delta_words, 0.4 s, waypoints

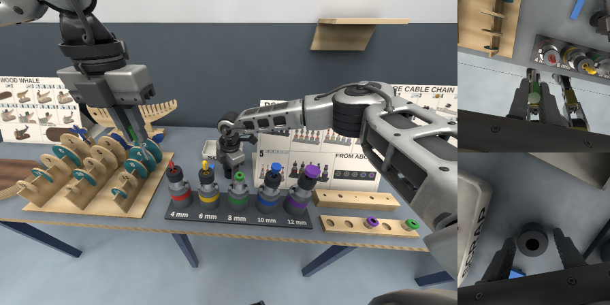R 3 440 390, 0 100 1, 53 1 -85, 56. L -187 175 254, 0 100 0, 100 0 -6, 15. Base. Camera 462, 0 66 75, 100 0 0

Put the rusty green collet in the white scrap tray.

R right 5 up 103 near 20 tipaway 0 close 12 L right 0 close 15 B500500500
